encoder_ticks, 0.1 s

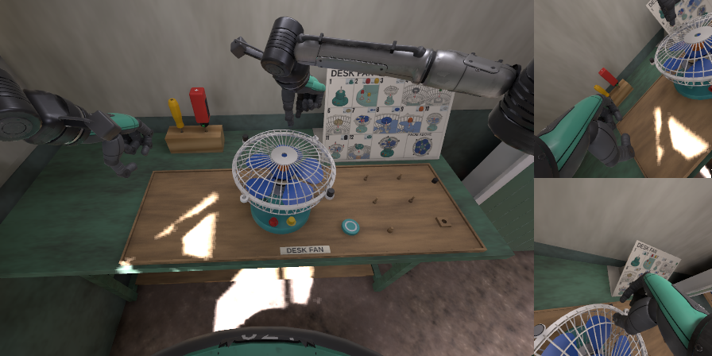R joints 92 22 -94 85 54 -91 97, 569 -68 1086, 1 0 -100, 84 -54 1, 11, tips 15 28 124, 15 66 125, 6 44 74, -10 40 66, -22 39 59. L joints 71 86 -71 133 65 -60 40, 410 252 1090, 0 0 -100, -97 22 0, 14, tips 18 -26 107, 17 -68 108, 6 -43 74, -10 -40 66, -21 -39 59. Torso joints 373. Base. Head 0 49. Camera 88 0 1427, 64 0 -77, 0 -100 0
3095,2298,983,3020,2661,1012,3154,11,15,28,124,15,66,125,6,44,74,-10,40,66,-22,39,59,2853,3024,1237,3561,2785,1366,2507,14,18,-26,107,17,-68,108,6,-43,74,-10,-40,66,-21,-39,59,373,0,0,2048,2048,2602

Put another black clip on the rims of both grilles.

3091,2419,973,3092,2649,1078,3085,12,15,28,124,14,65,125,6,44,74,-10,40,65,-21,39,59,2853,3023,1237,3562,2784,1365,2507,14,18,-26,107,17,-68,108,6,-43,74,-10,-40,66,-21,-39,58,373,0,0,2048,2048,2601
